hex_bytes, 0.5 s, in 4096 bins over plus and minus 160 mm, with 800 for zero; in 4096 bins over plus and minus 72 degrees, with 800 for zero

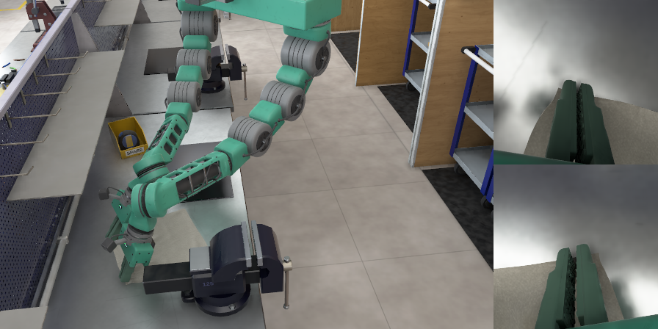R -420 918 992, -56 77 -31, -49 0 87, 5. L -349 921 848, -39 90 -21, -47 0 88, 3. Base. Camera 922, -2 56 83, 100 4 0

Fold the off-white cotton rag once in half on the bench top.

8027F580B8097FA809FFF80B80B8048027F5802F38800800800
